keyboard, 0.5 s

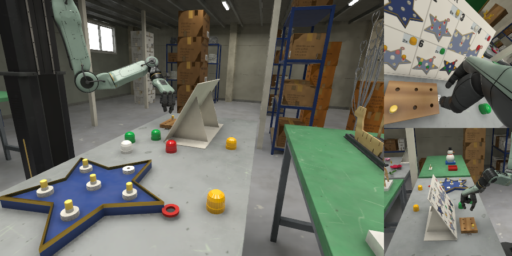R -124 226 1113, 1 100 -1, 64 -1 -77, 14, tips 19 33 149, 20 79 150, 8 52 90, -13 49 80. Base. Camera 330, 1 28 96, 100 -3 0

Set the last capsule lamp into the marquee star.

> d14 f16 w96
